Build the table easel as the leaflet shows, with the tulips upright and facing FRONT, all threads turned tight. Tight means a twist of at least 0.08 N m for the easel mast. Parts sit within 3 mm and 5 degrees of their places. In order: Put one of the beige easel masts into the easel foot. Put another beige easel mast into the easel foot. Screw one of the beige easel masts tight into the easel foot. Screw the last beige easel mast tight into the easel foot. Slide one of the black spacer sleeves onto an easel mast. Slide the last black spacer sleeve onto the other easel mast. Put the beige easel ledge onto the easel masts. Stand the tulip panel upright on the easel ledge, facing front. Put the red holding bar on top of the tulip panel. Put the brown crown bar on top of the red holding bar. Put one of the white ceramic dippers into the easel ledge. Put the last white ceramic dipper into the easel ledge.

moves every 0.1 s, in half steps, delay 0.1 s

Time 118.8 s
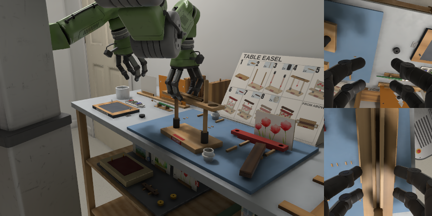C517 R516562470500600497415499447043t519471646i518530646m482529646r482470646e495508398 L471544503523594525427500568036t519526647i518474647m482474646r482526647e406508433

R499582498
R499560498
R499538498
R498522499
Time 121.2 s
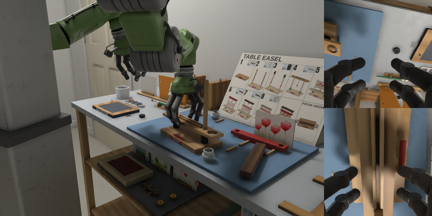C517 R516576470501600498415499447056t519464646i518536646m482536646r482464646e494513397 L471544503523594525427500568036t519526647i518474647m482474646r482526647e406508433

R501450498500504500500
R506430495502512501500
R519426493504530501500
R534438489503554503500
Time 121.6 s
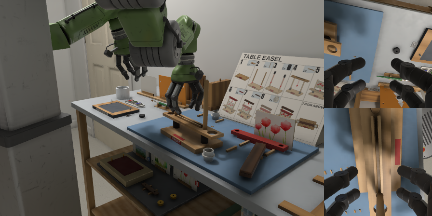C517 R517564470500600500410500457056t519464646i518536646m482536646r482464646e495509397 L471544503523594525427501568036t519526647i518474647m482474646r482526647e406508433

R548456487504570507500
R555472485506576508500
R557482484504576507500
R560492482503576509500
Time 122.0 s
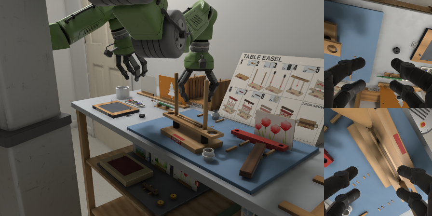C517 R530557467495600505402494517056t519464646i518536646m482536646r482464646e497505396 L471544503523594525427501568036t519526647i518474647m482474646r482526647e407508433

R561496483503576509500
R562500481502576509500
R561500483501576511500
R561498483500576513500
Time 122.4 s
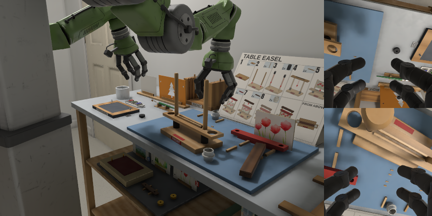C517 R544557463491599511428486568056t519464646i518536646m482536646r482464646e501502396 L471544503523594525427501568036t519526647i518474647m482474646r482526647e406508433

R561498483500576515500
R560498482500576515500
R560498480498576514500
R561498483497574516500
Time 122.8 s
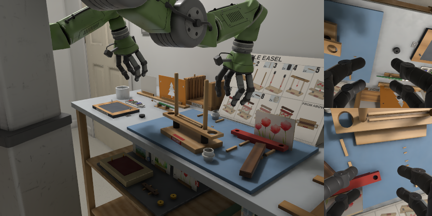C517 R555557460487598515471481594056t519464646i518536646m482536646r482464646e507499398 L471544503523594525427500568036t519526647i518474647m482474646r482526647e406508433

R561500483497574518500
R561500483497576518500
R560498482496574520500
R560498482494574521500
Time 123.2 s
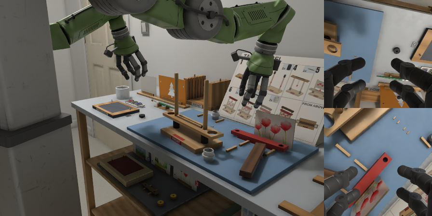C517 R571557457482596522535485593056t519464646i518536646m482536646r482464646e516495400 L471544503523594525427500568036t519526647i518474647m482474646r482526647e406508433

R561498483494574521500
R561498483493572523500
R549508483494560519500
R530522490495538511500
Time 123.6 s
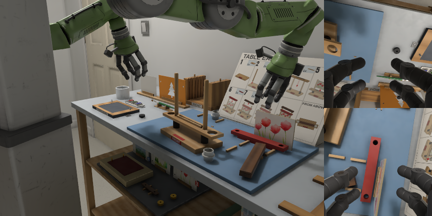C517 R582557454479594527573497568056t519464646i518536646m482536646r482464646e527491401 L471544503523594525427500568036t519526647i518474647m482474646r482526647e406508433

R512528495496518505500
R502518499500506500500
R498508499
Re498510499 Le502498501
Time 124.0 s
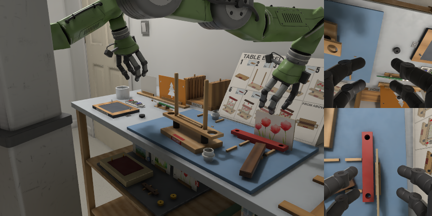C517 R584562453479594527578500562056t519464646i518536646m482536646r482464646e529492401 L471544503523594525427500568036t519526647i518474647m482474646r482526647e406508433

hold
hold
hold
R498516499t500505500i500495500m500495500r500505500
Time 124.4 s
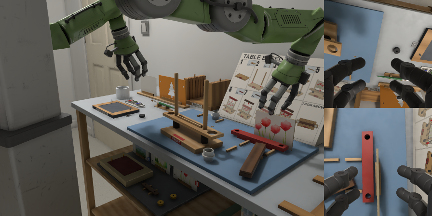C517 R584562453479594527578500562056t519464646i518536646m482536646r482464646e529493401 L471544503523594525427500568036t519526647i518474647m482474646r482526647e406508433

R498534499t500511500i500489500m500489500r500511500
R498540499t500511500i500488500m500488500r500511500
R498536499500502500500t500511500i500488500m500488500r500511500
R498526499t500510500i500489500m500489500r500511500
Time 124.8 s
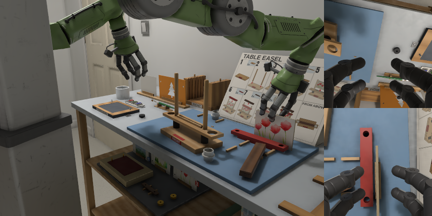C517 R584571453479594527579500562030t519477646i518523647m482523646r482476646e530495402 L471544503523594525427500568036t519526647i518474647m482474646r482526647e406508433

R498516499t500505499i500492498m500493498r500508498
Rt499500500i500499500m500499500r500501500
Rt500502501i500498501m500498501r500502501
Rt500507498i500490497m500491497r500509497
